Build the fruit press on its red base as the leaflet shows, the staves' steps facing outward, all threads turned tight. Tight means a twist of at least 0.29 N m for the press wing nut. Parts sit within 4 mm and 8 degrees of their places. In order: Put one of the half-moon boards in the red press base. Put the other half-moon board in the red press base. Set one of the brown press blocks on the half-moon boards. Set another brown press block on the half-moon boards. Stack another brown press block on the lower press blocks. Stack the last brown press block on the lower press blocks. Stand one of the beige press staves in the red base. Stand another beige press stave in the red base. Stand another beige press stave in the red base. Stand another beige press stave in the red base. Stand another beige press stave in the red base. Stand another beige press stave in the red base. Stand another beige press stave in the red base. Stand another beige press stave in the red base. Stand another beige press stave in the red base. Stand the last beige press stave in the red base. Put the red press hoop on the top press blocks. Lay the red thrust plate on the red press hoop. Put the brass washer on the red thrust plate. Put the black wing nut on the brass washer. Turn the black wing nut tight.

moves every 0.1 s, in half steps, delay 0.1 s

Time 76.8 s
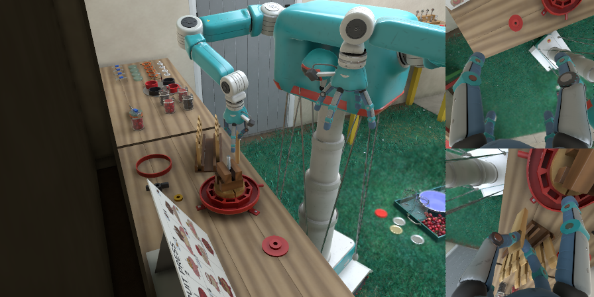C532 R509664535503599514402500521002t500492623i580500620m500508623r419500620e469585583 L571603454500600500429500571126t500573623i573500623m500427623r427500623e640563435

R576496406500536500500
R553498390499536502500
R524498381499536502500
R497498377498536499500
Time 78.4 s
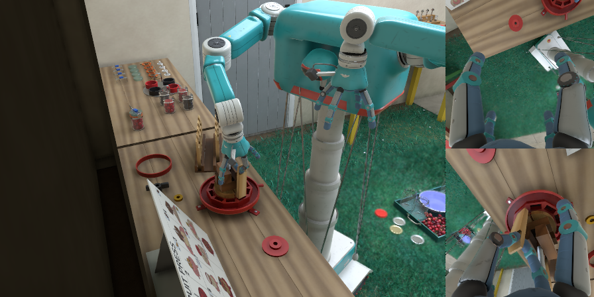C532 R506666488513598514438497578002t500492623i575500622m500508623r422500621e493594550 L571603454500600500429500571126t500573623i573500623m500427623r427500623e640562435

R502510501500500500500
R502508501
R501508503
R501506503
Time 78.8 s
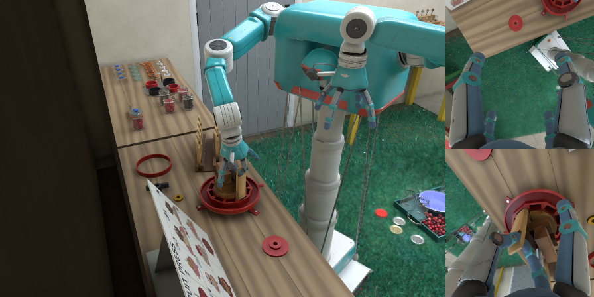C532 R506668488513598514438497578002t500492622i575500622m500508622r422500621e494596550 L571603454500600500429500571126t500573623i573500623m500427623r427500623e640562435

hold
hold
R501494503
R501484503
hold
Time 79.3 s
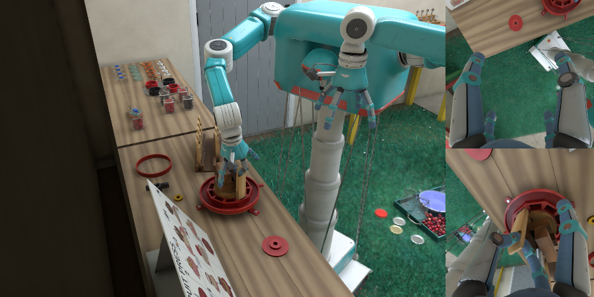C532 R506667488513598514438497578002t500492622i575500622m500508622r422500621e494595550 L571603454500600500429500571126t500573623i573500623m500427623r427500623e640563435

R502490501
hold
hold
R502498501499500497500
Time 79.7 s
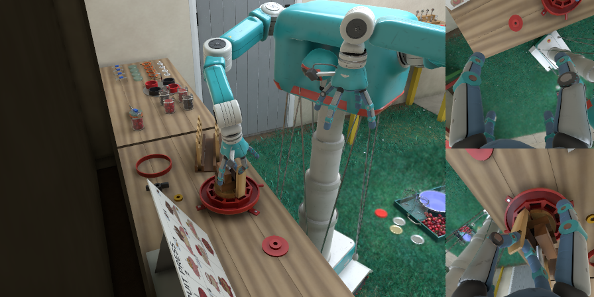C532 R506666488513598515438497578002t500492623i575500622m500508622r422500621e493594550 L571603454500600500429500571126t500573623i573500623m500427623r427500623e640562435

R504498502497502496500
R503502504
R501506503
R502510501
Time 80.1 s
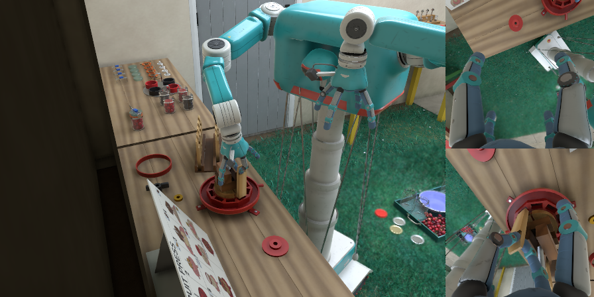C532 R506666488515598513439499579002t500492623i575500622m500508622r422500621e492595551 L571603454500600500429500571126t500573623i573500623m500427623r427500623e640562435

R502510501
hold
hold
hold
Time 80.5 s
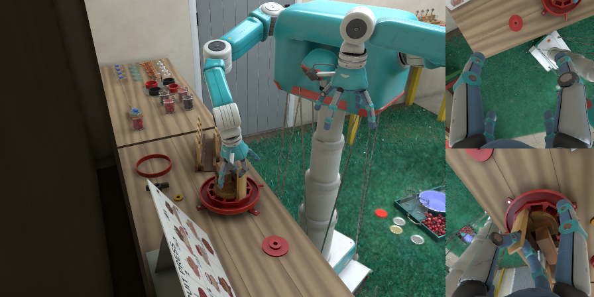C532 R506668488515598513439499579002t500492623i575500622m500508622r422500621e493596551 L571603454500600500429500571126t500573623i573500623m500427623r427500623e640562435

R502514501t500508495m500488493
R502528501t500501500m500499500
R502524501t500498500m500501500
Rt500497500m500502500
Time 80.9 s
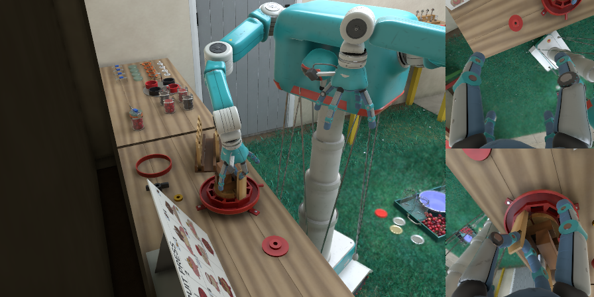C532 R506671488515598513439499579003t500492623i575500622m500508623r422500621e494598550 L571603454500600500429500571126t500573623i573500623m500427623r427500623e640562435

R501496503t500497499m500503499
R501486503
R501456503i501500499r499500499
R501430503500498500500t500499501i511500494m500502501r490500494
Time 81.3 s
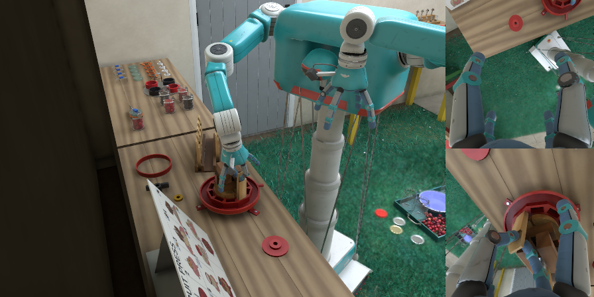C532 R506672488515598513439499579009t500488622i575500622m500511622r422500621e494598550 L571603454500600500429500571126t500573623i573500623m500427623r427500623e640562435

R497420510500496500500t500498501i516500491r486500491
R489428523500492500500i515500490r485500490
R470448552498480499500i511500492m500501500r489500492
R452470581496466500500
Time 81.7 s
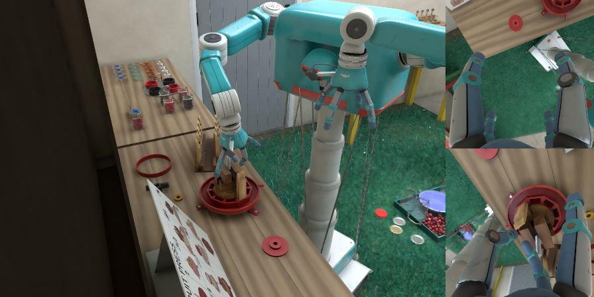C532 R505657491514598514436499577013t500487623i589500614m500513623r411500614e488590553 L571603454500600500429500571126t500573623i573500623m500427623r427500623e640562435

R441486600496460500500i506500494r496500497
R440494606497458501500
R441498605497456501500i506500495r499500499
R442498603497456501500
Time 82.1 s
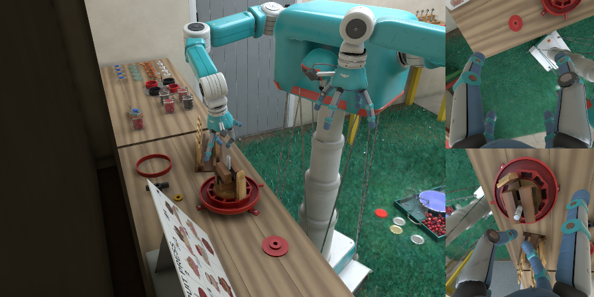C532 R495653507511598514420501560014t500486623i592500612m500513623r405500609e474585572 L571603454500600500429500571126t500573623i573500623m500427623r427500623e640563435

R442498603499458502500i503500497
R441500605499458502500r498500498
R442504603500458500500
R443512599500458500500e487482591
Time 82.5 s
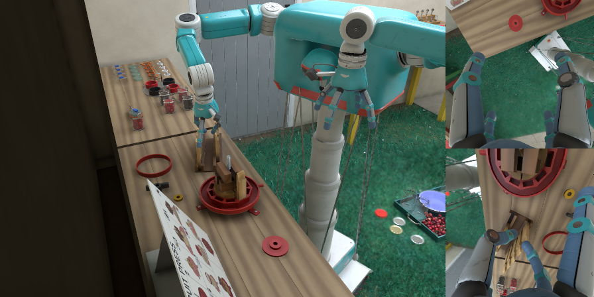C532 R480654533504599515404500527014t500486623i595500609m500514623r406500610e466582594 L571603454500600500429500571126t500573623i573500623m500427623r427500623e640563435

R451536583500464500500
R463560562502474501500r498500498
R481566535502486501500
R491552514500494500500
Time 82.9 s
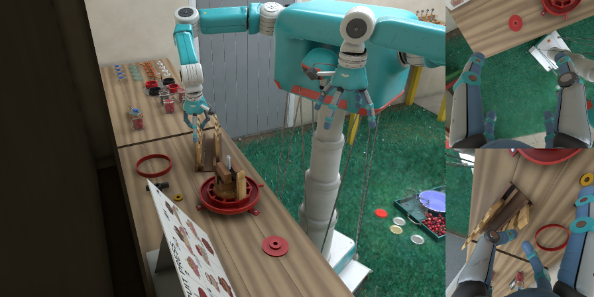C532 R470662551500599516400500501014t500486623i596500609m500514623r405500610e464582609 L571603454500600500429500571126t500573623i573500623m500427623r427500623e640562435

R498528504
R502506501
hold
hold
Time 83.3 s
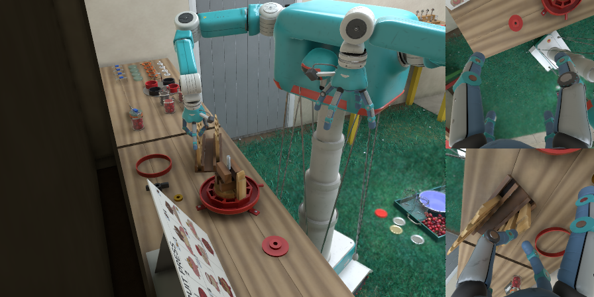C532 R469669553500599516400500498014t500486623i596500609m500514623r405500610e464586610 L571603454500600500429500571126t500573623i573500623m500427623r427500623e640562435

hold
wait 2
R501518503t500499500m500502500
R501538503
R503540504
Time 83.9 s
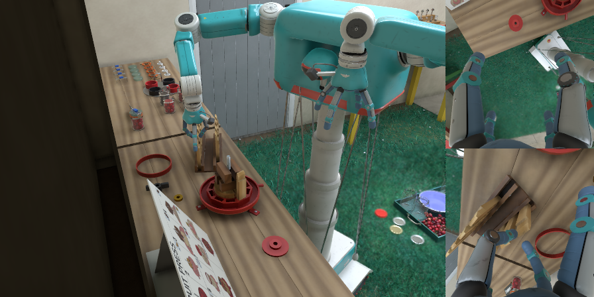C532 R469672553500599516400500498015t500486623i596500609m500514623r405500610e464587609 L571603454500600500429500571126t500573623i573500623m500427623r427500623e640562435

R502528501t500499500
R502514501
R502504501499500502500
hold
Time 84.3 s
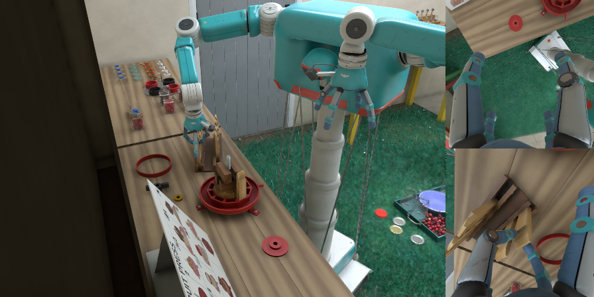C532 R469678553500599516400500498017t500485623i596500609m500515623r405500610e465591608 L571603454500600500429500571126t500573623i573500623m500427623r427500623e640562435

hold
Rt500504500m500496500r498500498
Rt500505500m500495500
Rt500505500
Rt500505500m500495500
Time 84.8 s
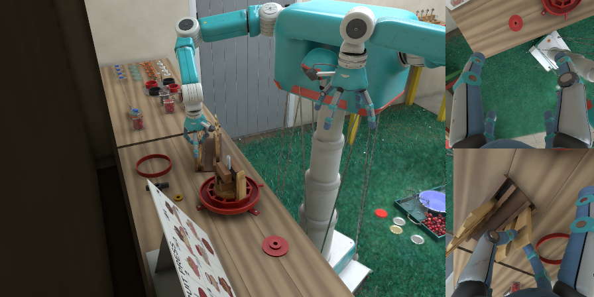C532 R469678553499599516400500498015t500486623i596500609m500514623r405500610e465591608 L571603454500600500429500571126t500573623i573500623m500427623r427500623e640562435

Rt500505500m500495500r498500498
Rt500505500m500495500
Rt500503498m500495497
Rt500509494i497500503m500485491r500500499
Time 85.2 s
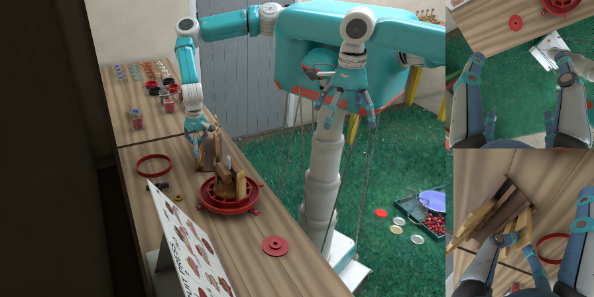C532 R469678553499599516400500498005t500492624i596500609m500510624r406500611e465591608 L571603454500600500429500571126t500573623i573500623m500427623r427500623e640562435

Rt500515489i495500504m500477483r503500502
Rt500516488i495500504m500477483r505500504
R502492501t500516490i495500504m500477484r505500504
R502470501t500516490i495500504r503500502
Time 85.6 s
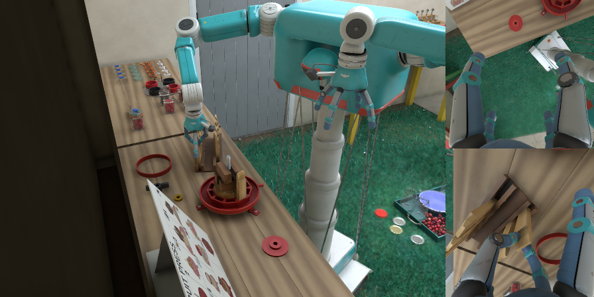C532 R469678553499599516400500498002t500493623i592500612m500508622r411500614e465591608 L571603454500600500429500571126t500573623i573500623m500427623r427500623e640562435

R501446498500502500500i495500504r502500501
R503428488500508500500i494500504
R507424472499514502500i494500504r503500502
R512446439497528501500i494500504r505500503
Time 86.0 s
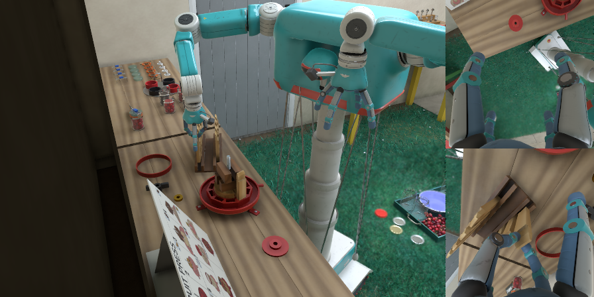C532 R469670553500599516400500500002t500493623i588500615m500508622r415500617e464586609 L571603454500600500429500571126t500573623i573500623m500427623r427500623e640562435

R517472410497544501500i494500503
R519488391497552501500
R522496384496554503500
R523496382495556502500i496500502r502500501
